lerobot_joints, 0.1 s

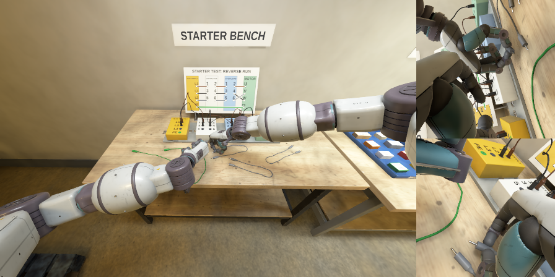R joints 112 37 -120 101 61 -28 45, 721 -48 21, -4 5 -100, 78 63 0, 0, tips 24 44 133, 28 69 135, 9 56 78. L joints 62 43 -71 129 -14 -72 3, 662 82 123, 79 45 -42, -51 86 -5, 11, tips 24 -36 133, 26 -81 135, 9 -55 92. Torso joints 507. Base. Head 0 43. Camera 181 0 622, 73 0 -68, 0 -100 0
{"right_j1.pos": 111.9, "right_j2.pos": 37.4, "right_j3.pos": -120.3, "right_j4.pos": 100.5, "right_j5.pos": 61.2, "right_j6.pos": -28.3, "right_j7.pos": 44.6, "right_grip.pos": 0, "right_thumb_x.pos": 23.5, "right_thumb_y.pos": 43.7, "right_thumb_z.pos": 132.7, "right_index_x.pos": 27.6, "right_index_y.pos": 68.8, "right_index_z.pos": 135.2, "right_middle_x.pos": 8.6, "right_middle_y.pos": 56.3, "right_middle_z.pos": 78.2, "left_j1.pos": 62.1, "left_j2.pos": 42.7, "left_j3.pos": -71.0, "left_j4.pos": 128.9, "left_j5.pos": -13.6, "left_j6.pos": -72.0, "left_j7.pos": 2.6, "left_grip.pos": 10, "left_thumb_x.pos": 24.1, "left_thumb_y.pos": -35.9, "left_thumb_z.pos": 133.2, "left_index_x.pos": 26.1, "left_index_y.pos": -80.9, "left_index_z.pos": 135.2, "left_middle_x.pos": 8.8, "left_middle_y.pos": -54.7, "left_middle_z.pos": 92.4, "t1.pos": 506.5, "forward.pos": 0.0, "left.pos": 0.0, "turn_left.pos": 0.0, "pan.pos": -0.1, "tilt.pos": 43.0}

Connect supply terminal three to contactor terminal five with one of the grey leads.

{"right_j1.pos": 117.4, "right_j2.pos": 37.8, "right_j3.pos": -121.7, "right_j4.pos": 102.9, "right_j5.pos": 68.5, "right_j6.pos": -28.7, "right_j7.pos": 39.8, "right_grip.pos": 0, "right_thumb_x.pos": 24.9, "right_thumb_y.pos": 51.7, "right_thumb_z.pos": 129.0, "right_index_x.pos": 29.4, "right_index_y.pos": 60.9, "right_index_z.pos": 130.5, "right_middle_x.pos": 8.6, "right_middle_y.pos": 56.3, "right_middle_z.pos": 78.0, "left_j1.pos": 62.0, "left_j2.pos": 42.8, "left_j3.pos": -71.0, "left_j4.pos": 128.8, "left_j5.pos": -13.7, "left_j6.pos": -71.9, "left_j7.pos": 2.7, "left_grip.pos": 9, "left_thumb_x.pos": 24.2, "left_thumb_y.pos": -36.3, "left_thumb_z.pos": 133.1, "left_index_x.pos": 26.2, "left_index_y.pos": -80.7, "left_index_z.pos": 135.2, "left_middle_x.pos": 8.9, "left_middle_y.pos": -54.8, "left_middle_z.pos": 92.1, "t1.pos": 507.0, "forward.pos": -0.1, "left.pos": 0.1, "turn_left.pos": 0.0, "pan.pos": 0.0, "tilt.pos": 43.0}
